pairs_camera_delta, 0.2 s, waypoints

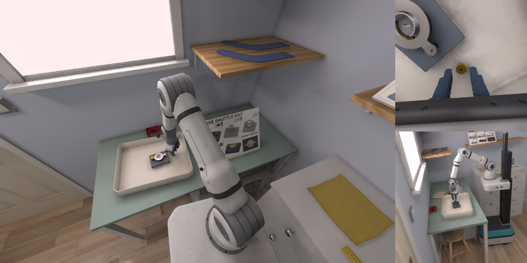R -157 140 935, 0 67 74, 23 -72 65, 30. Base. Head -14 48. Camera 828, 0 -67 -74

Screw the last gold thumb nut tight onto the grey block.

position x=+0 y=+11 z=+13 rotation rx=+0.0 ry=-0.3 rz=-0.4 grip=-17 | base forward=+0 left=+0 turn_left=+0.0 | head pan=+0.1 tilt=-0.1
